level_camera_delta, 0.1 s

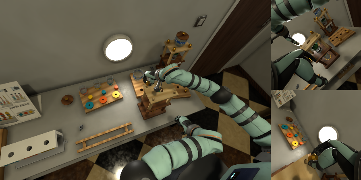R 114 601 393, 0 100 0, -65 0 76, 16, tips 13 24 104, 20 52 105, 6 53 105. L 270 631 159, 0 100 0, 36 0 -93, 40, tips 12 -3 105, 12 -75 105, 6 -36 62. Base. Camera 965, 6 87 49, 100 -7 0

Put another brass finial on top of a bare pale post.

R501501501500500500485t501511497i499494498m500495498 L500500500500500500501t500500500i500499500m500500500 B500500500
